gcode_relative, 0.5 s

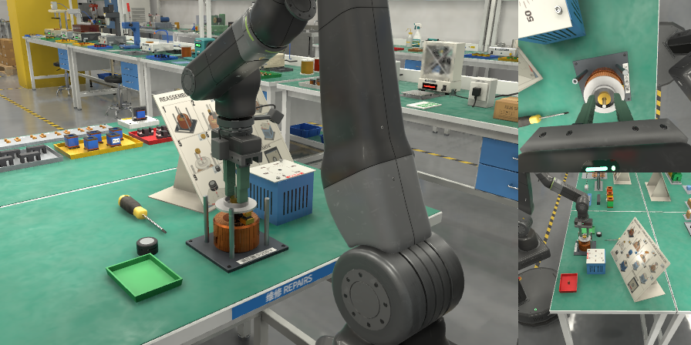R 364 -307 119, 0 0 -100, -76 65 0, 34. Base. Camera 86 553 469, 25 -91 -32, -96 -26 1

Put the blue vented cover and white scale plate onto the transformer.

G91 G1 X-4.0 Y-13.2 Z37.6 A-0.1 B-0.3 C10.5 S34.0
